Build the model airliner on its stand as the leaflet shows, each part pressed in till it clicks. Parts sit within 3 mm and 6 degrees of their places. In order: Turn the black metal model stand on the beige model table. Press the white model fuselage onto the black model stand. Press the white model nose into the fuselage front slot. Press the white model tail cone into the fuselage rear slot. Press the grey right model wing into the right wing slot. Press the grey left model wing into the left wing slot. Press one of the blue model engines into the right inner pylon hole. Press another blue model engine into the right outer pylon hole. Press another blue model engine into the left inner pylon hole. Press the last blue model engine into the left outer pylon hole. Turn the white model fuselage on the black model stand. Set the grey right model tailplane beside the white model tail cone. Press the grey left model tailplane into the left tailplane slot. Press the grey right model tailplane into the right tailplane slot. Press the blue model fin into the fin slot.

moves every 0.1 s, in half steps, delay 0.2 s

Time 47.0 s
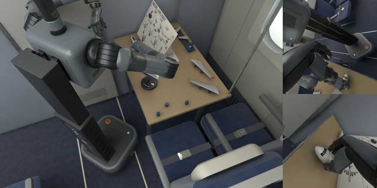C557 R472763490531594511468499595033t515522623i526572625m506572624r487541564e517681398 L423699498539592499532488594056t517489624i527417625m506417624r487460567e330664509

R499466498t509554470r500500497
R500478500
Rr500500497
hold
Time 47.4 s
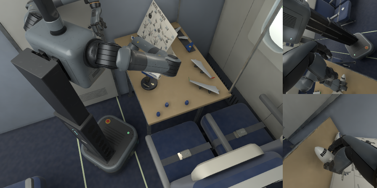C557 R472756490531594511468499595033t515522623i526571625m506572624r487541560e519677398 L423699498539592499532488594056t517489624i527417625m506417624r487460567e330664509

hold
R511482507496512506500t511554470r500501498
R524462513491524512500 L503500497t500501500i500499500m500499500
R535448513487534517500e507482502 L517504487499500498500
